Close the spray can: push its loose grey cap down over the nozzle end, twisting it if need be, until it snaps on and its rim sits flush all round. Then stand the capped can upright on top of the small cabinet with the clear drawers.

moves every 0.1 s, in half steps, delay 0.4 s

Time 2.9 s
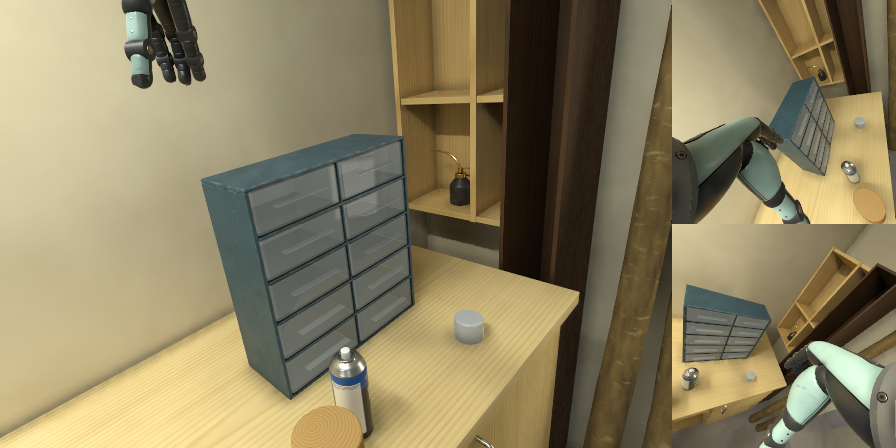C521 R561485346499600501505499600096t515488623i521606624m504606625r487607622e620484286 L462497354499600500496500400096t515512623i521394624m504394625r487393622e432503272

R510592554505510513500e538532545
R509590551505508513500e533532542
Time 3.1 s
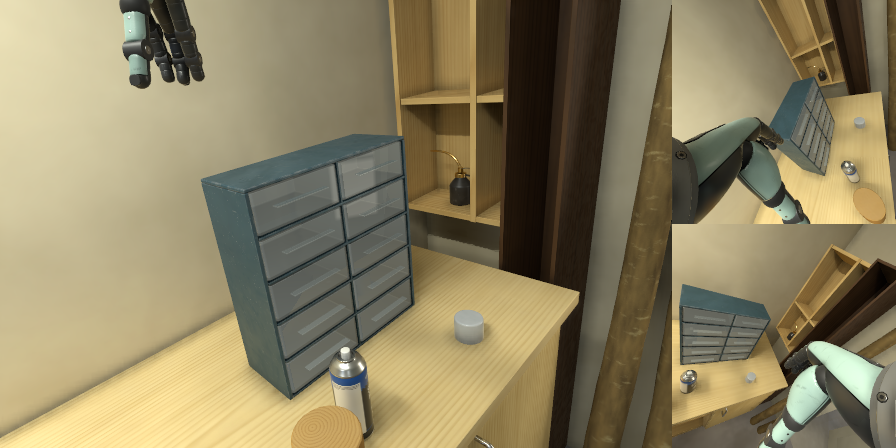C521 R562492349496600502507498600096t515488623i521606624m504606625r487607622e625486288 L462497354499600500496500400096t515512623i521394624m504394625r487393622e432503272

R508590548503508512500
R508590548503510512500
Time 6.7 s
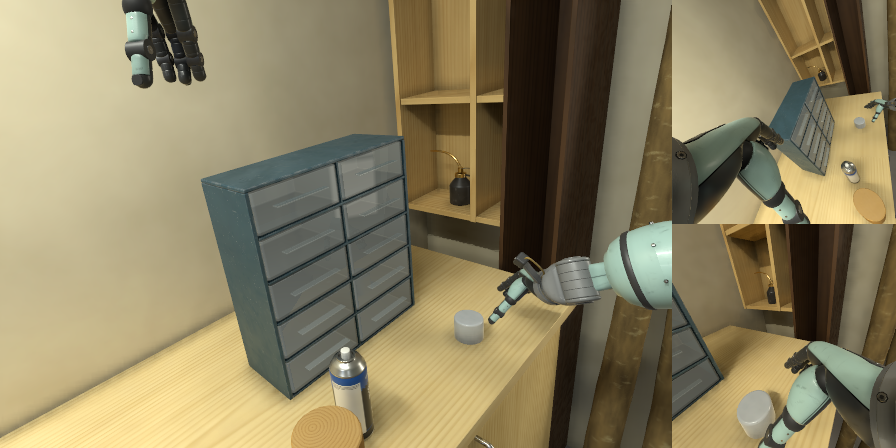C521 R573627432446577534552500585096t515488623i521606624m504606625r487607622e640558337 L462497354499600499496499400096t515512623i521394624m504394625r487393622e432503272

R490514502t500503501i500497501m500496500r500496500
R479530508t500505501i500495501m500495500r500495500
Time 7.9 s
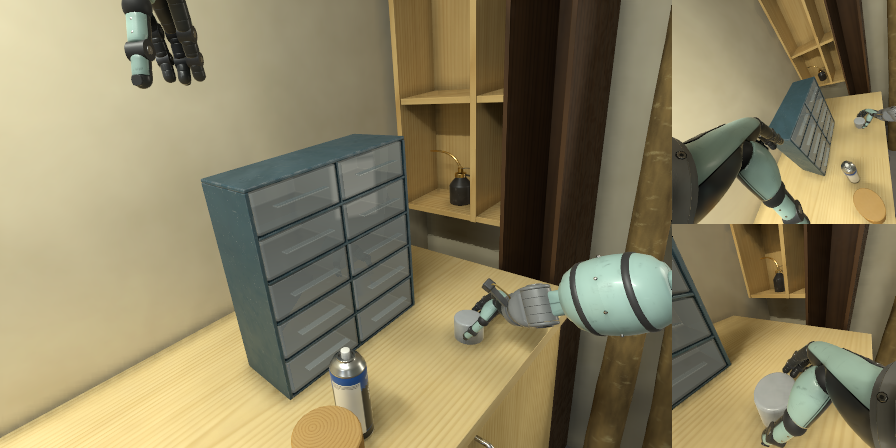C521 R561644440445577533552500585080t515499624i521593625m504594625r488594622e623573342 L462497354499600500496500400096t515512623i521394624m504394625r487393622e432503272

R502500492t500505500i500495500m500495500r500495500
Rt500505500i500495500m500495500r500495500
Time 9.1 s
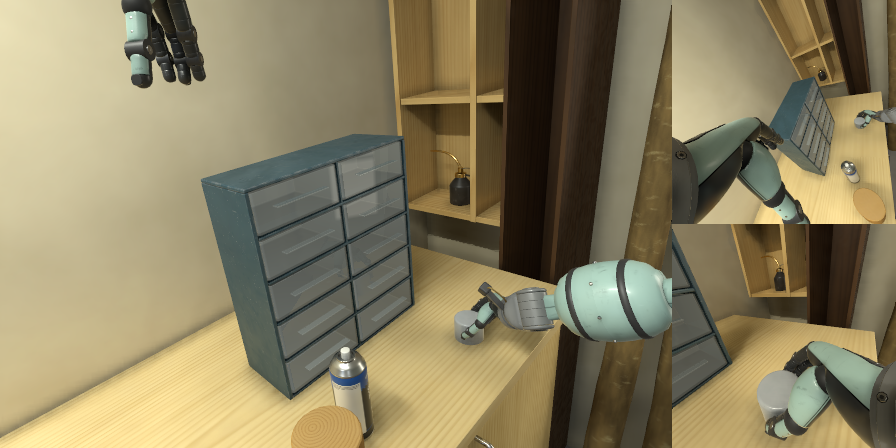C521 R561645440445577534552500585060t515509625i521584625m504584626r488580622e623575342 L462497354499600500496500400096t515512623i521394624m504394625r487393622e432503272

hold
hold
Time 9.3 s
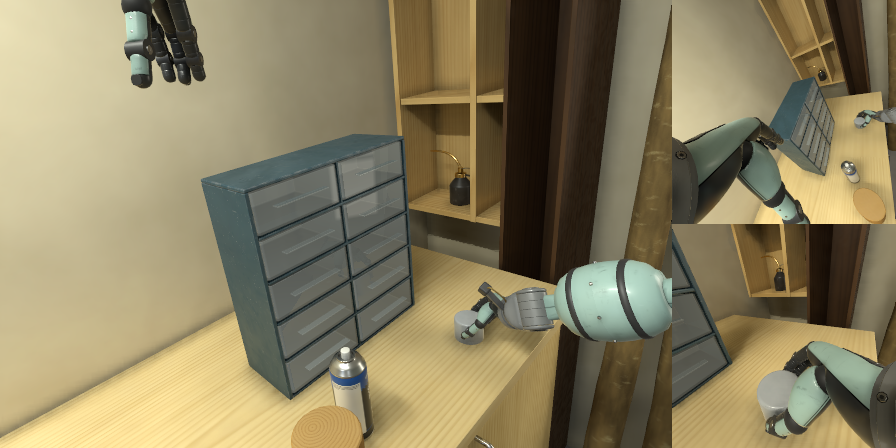C521 R561645440445577534552500585059t515510625i521583625m504583625r488579622e623575342 L462497354499600500496500400096t515512623i521394624m504394625r487393622e432503272

R502500492
hold
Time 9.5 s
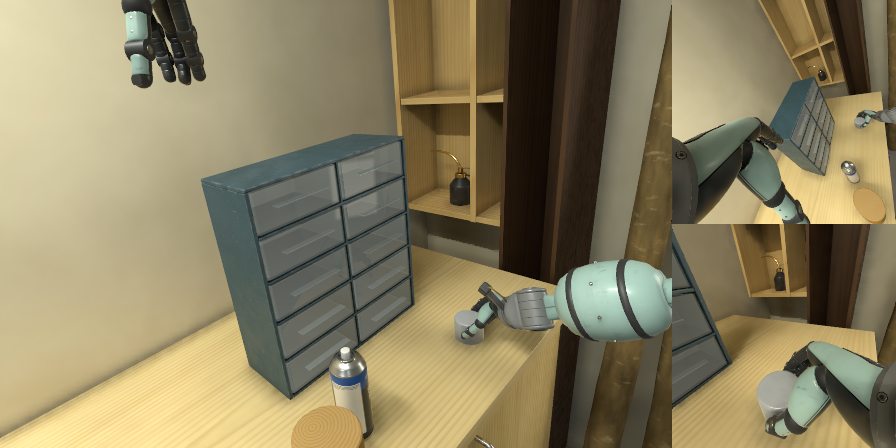C521 R561645440445577534552500585058t515510625i521583625m504583625r488578622e623574342 L462497354499600500496500400096t515512623i521394624m504394625r487393622e432503272

R498486490
R493462486500496500500
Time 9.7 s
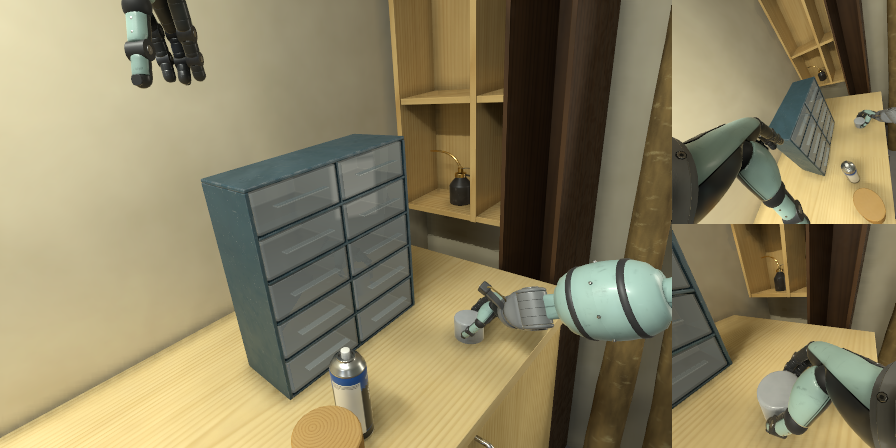C521 R561645440445577534552500585058t515510624i521583625m504583625r488578622e623574342 L462497354499600500496499400096t515512623i521394624m504394625r487393622e432503272

R488434483500494500500
R484412481498492499500
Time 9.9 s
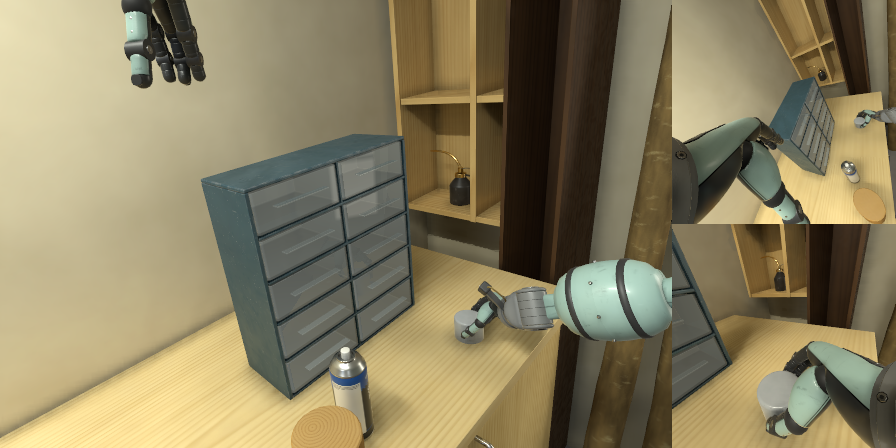C521 R561645440445577534552500585058t515510624i521583625m504583625r488578622e623574342 L462497354499600500496499400096t515512623i521394624m504394625r487393622e432503272

R482400478498492499500
R480396477500492500500e491440500
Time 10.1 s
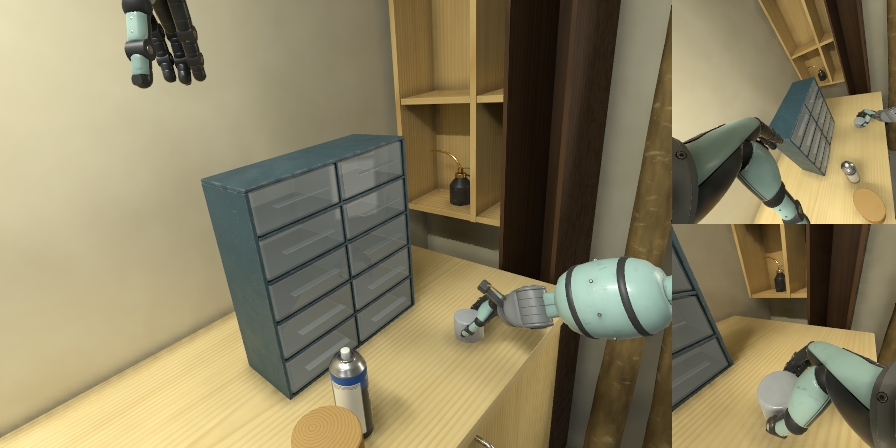C521 R560641440445577533551500586058t515510624i521583625m504583625r488578622e624572342 L462497354499600499496499400096t515512623i521394624m504394625r487393622e432503272

R474400472500490500500
R465406466500488500500
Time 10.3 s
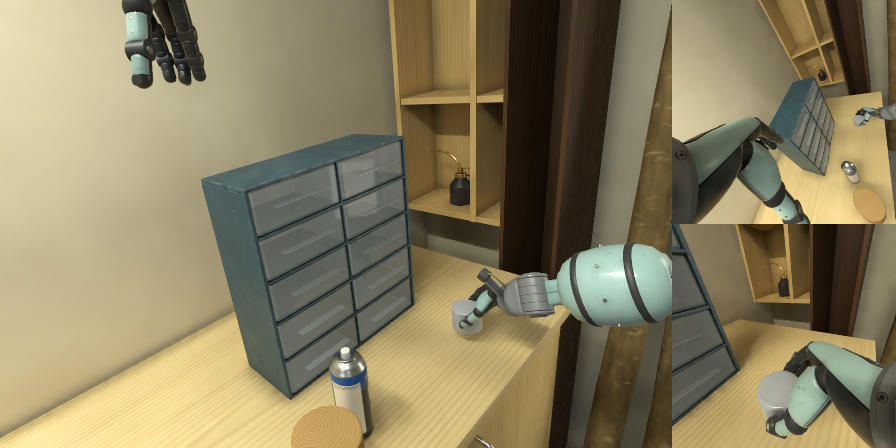C521 R558632438444577531549500587058t515510624i521583625m504583625r488578622e626565342 L462497354499600499496499400096t515512623i521394624m504394625r487393622e432503272

R454418458498488499500
R440430449498488499500
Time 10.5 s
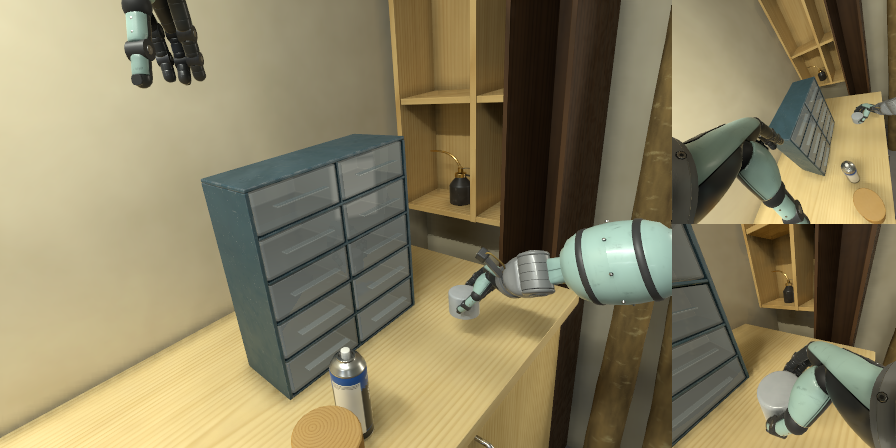C521 R556620436443576530546500589058t515510624i521583625m504583625r488578622e627557341 L462497354499600499496499400096t515512623i521394624m504394625r487393622e432503272

R431446440500488500500
R425460435500488500500
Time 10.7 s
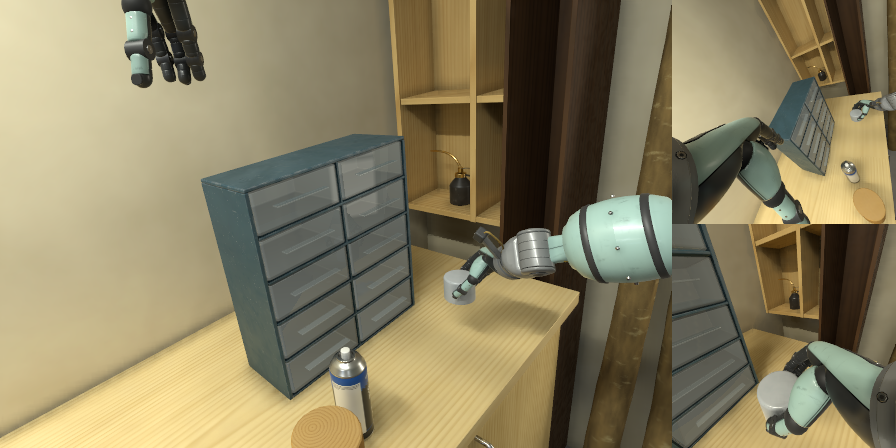C521 R552609433442576528542500591058t515510624i521583625m504583625r488578622e628550340 L462497354499600500496499400096t515512623i521394624m504394625r487393622e432503272

R422476432500488500500e455486505
R418486430500490500500e450492507
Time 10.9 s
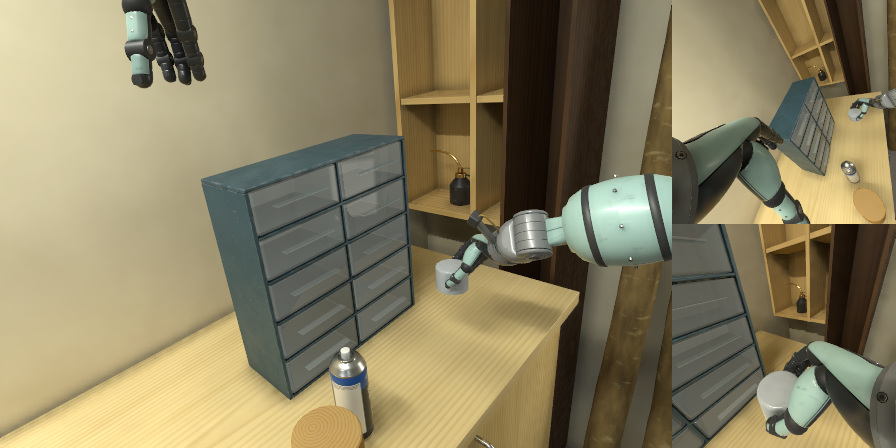C521 R546602428441577525538500592058t515510624i521583625m504583625r488578622e627545339 L462497354499600499496499400096t515512623i521394624m504394625r487393622e432503272

R418496430500490500500
R418500430500490500500t502510499i500493500
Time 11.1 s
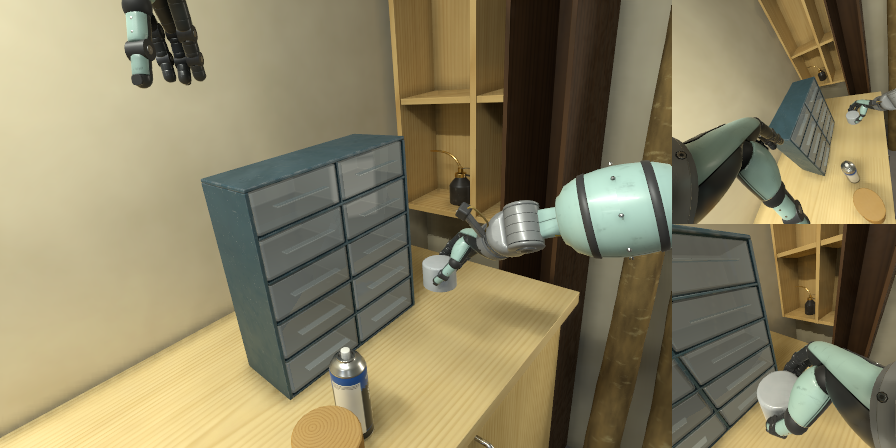C521 R537597422440577522534500594058t515510624i521583625m504583625r488578622e625542339 L462497354499600500496499400096t515512623i521394624m504394625r487393622e432503272

R418504430498490499500
R416504429500490500500
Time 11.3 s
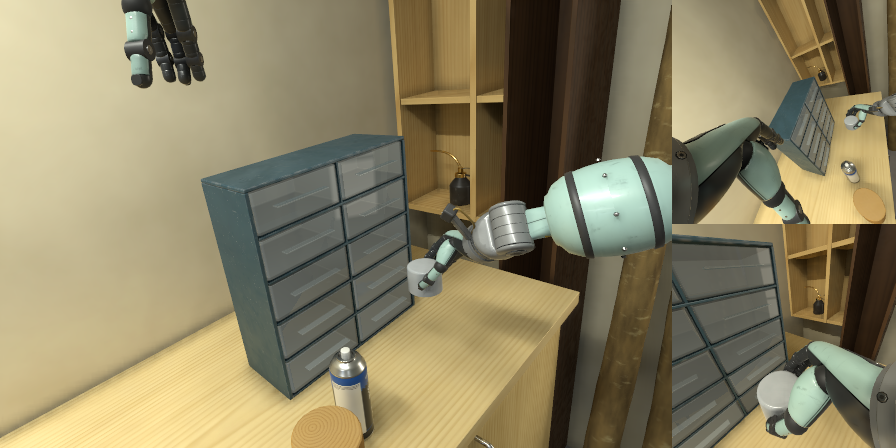C521 R528595414439577520530500595058t515510624i521583625m504583625r488578622e620539339 L462497354499600499496499400096t515512623i521394624m504394625r487393622e432503272

R418504430500490500500
R420504431500490500500
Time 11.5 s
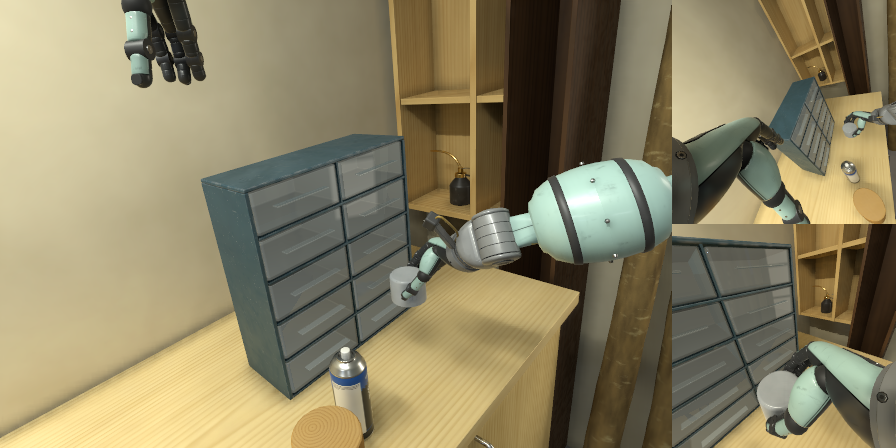C521 R519596407438577518527500596058t515510624i521583625m504583625r488578622e616539340 L462497354499600500496499400096t515512623i521394624m504394625r487393622e432503272

R432502439500492500500
R447502453500494500500e462530506
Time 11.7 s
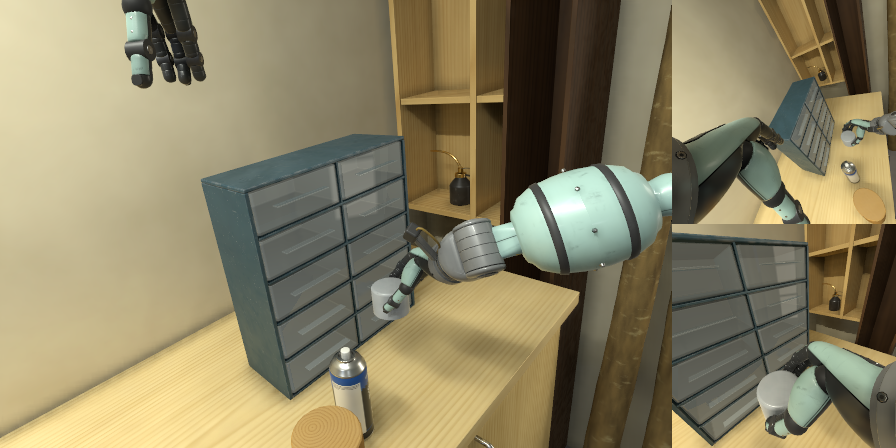C521 R510596400438577515523500597058t516510624i521583625m504583625r488578622e610539340 L462497354499600500496499400096t515512623i521394624m504394625r487393622e432503272

R466500468499496502500t499510499m500497500e479536508
Re490526506
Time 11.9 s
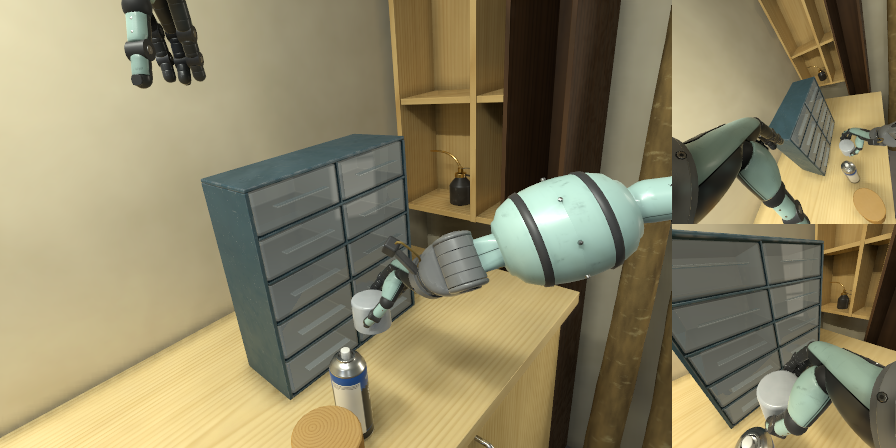C521 R501597392437577513519500598058t516510624i521583625m504583625r488578622e603539340 L462497354499600500496499400096t515512623i521394624m504394625r487393622e432503272

R500498496
L502498496
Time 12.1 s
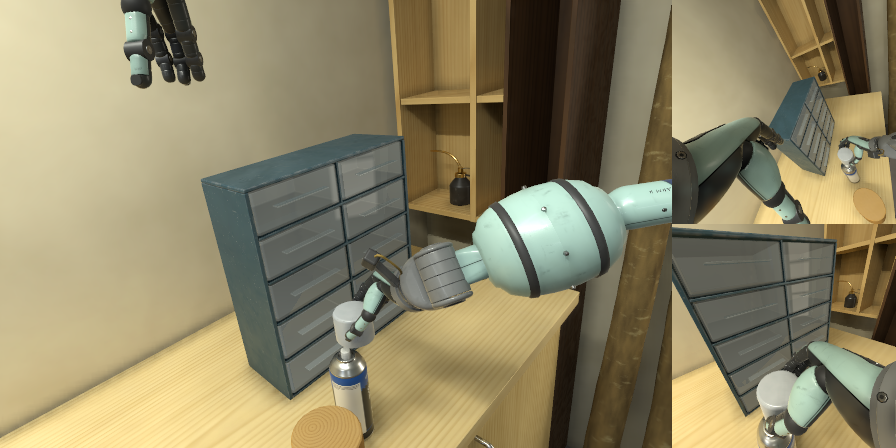C521 R494597387437577511517500599058t516510624i521583625m504583625r488578622e599541340 L462497354499600500496500400096t515512623i521394624m504394625r487393622e432503272

hold
R500500496
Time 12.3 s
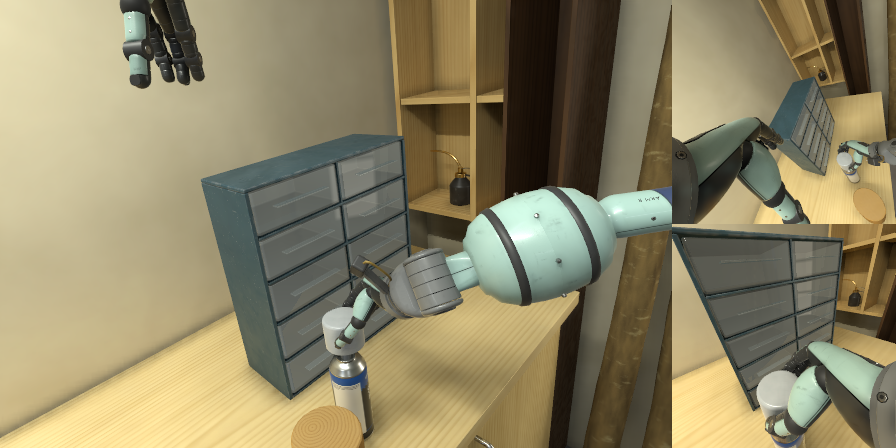C521 R493597386436577510516500599058t515510624i521583625m504583625r488578622e598542341 L462497354499600500496499400096t515512623i521394624m504394625r487393622e432503272

hold
R500500496
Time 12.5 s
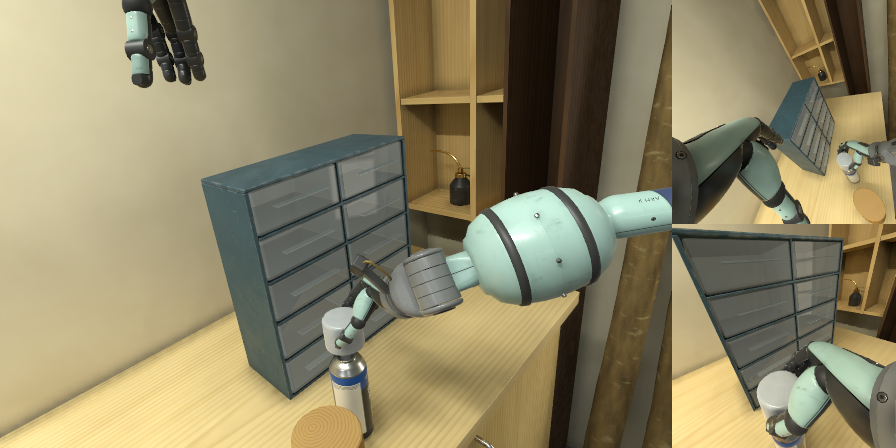C521 R493597386436576510516500599058t515510624i521583625m504583625r488578622e598542341 L462497354499600499496499400096t515512623i521394624m504394625r487393622e432503272

hold
R500500496
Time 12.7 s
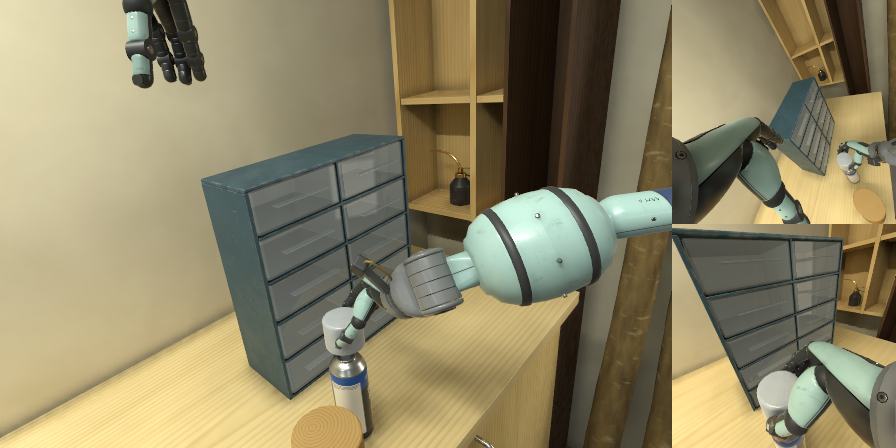C521 R493597386436576510516500599058t515510624i521583625m504583625r488578622e598542341 L462497354499600500496500400096t515512623i521394624m504394625r487393622e432503272

hold
hold
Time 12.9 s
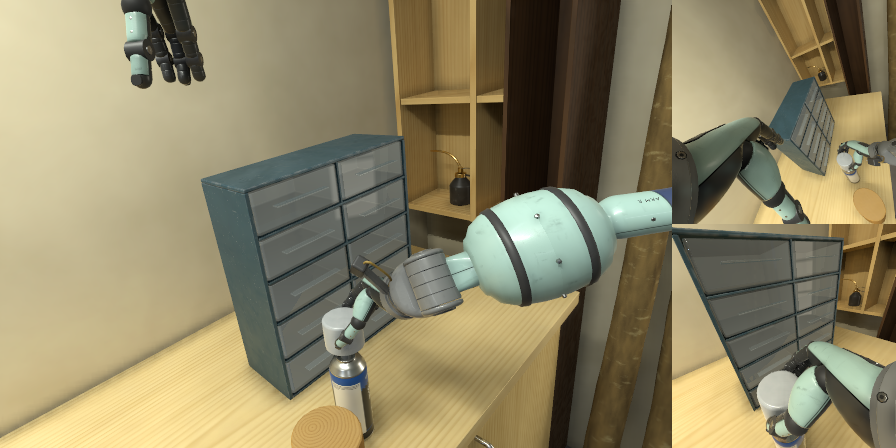C521 R493597386436576510516500599058t515510624i521583625m504583625r488578622e598542341 L462497354499600500496500400096t515512623i521394624m504394625r487393622e432503272

R498516499e498536508
R497534501e500564513
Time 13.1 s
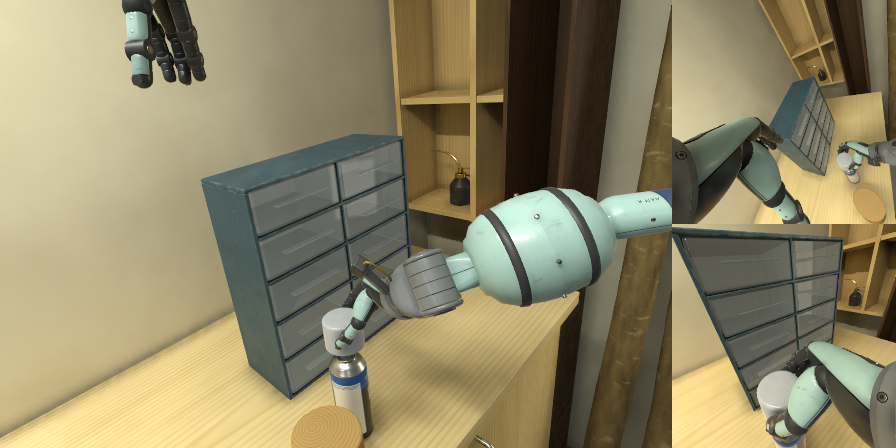C521 R493597386436576510516500599058t515510624i521583625m504583625r488578622e598542341 L462497354499600500496500400096t515512623i521394624m504394625r487393622e432503272

R500540500e502574514
R500532500t501511500e504566511
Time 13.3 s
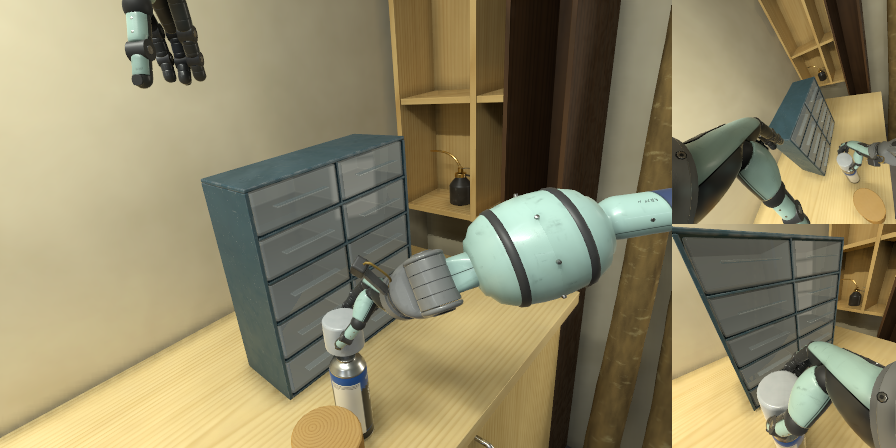C521 R493597386436576510516500599058t515510624i521583625m504583625r488578622e598542341 L462497354499600500496500400096t515512623i521394624m504394625r487393622e432503272

R499518497e497540505
Re499520502
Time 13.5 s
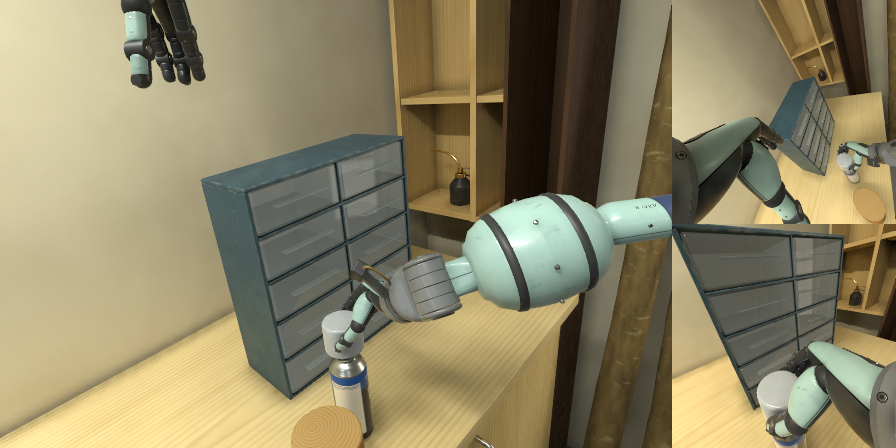C521 R492601386436577510516500599059t515510624i521583625m504583625r488578622e598548342 L462497354499600500496500400096t515512623i521394624m504394625r487393622e432503272

hold
hold
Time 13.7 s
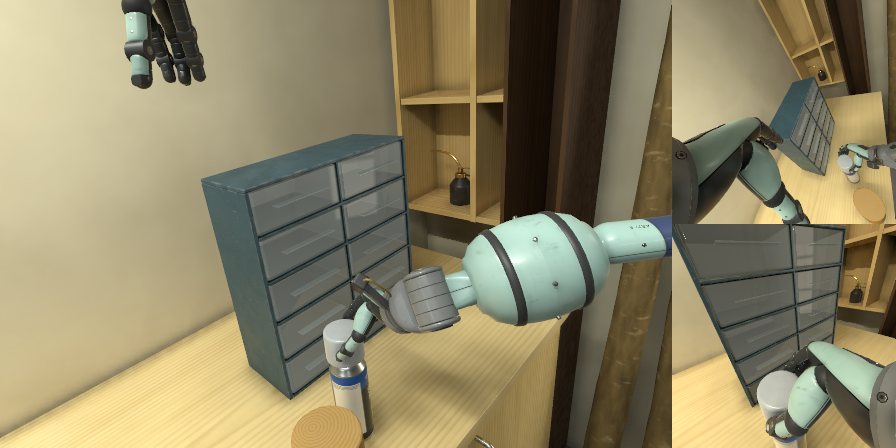C521 R492605387436576510516500599059t515509624i521583626m504583625r488578622e599554343 L462497354499600499496499400096t515512623i521394624m504394625r487393622e432503272

hold
hold
